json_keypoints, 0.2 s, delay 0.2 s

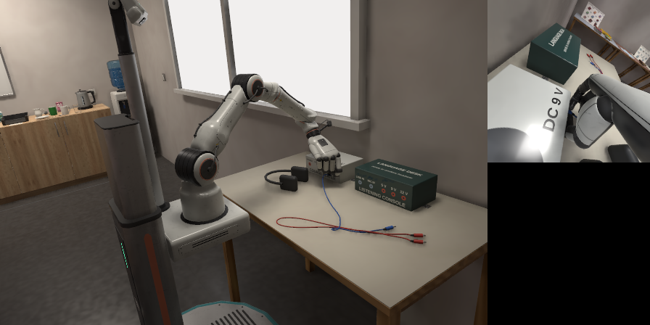R 702 29 35, 7 0 -100, -17 -98 -1, 1, tips 22 50 154, 26 82 157, 10 64 89, -14 62 79, -31 60 72. Base. Camera -334 -1039 660, 46 82 -34, 85 -52 -10
{"arm": {"points": [693.4, 29.6, 155.0, 704.0, 39.8, 35.5, 700.2, 18.7, 35.2], "thumb": [22.0, 50.1, 153.7], "index": [25.6, 82.0, 156.9], "middle": [9.6, 63.7, 88.7], "ring": [-14.2, 61.5, 79.4], "little": [-31.2, 59.5, 72.2]}, "base": [0.0, 0.0, 0.000]}

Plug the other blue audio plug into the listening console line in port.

{"arm": {"points": [685.0, 5.7, 176.8, 696.3, 19.9, 57.2, 690.8, -9.7, 57.0], "thumb": [24.2, 44.3, 154.7], "index": [24.6, 89.5, 156.6], "middle": [8.5, 61.8, 104.0], "ring": [-14.1, 58.1, 89.0], "little": [-30.6, 56.4, 80.6]}, "base": [0.1, 0.0, 0.000]}
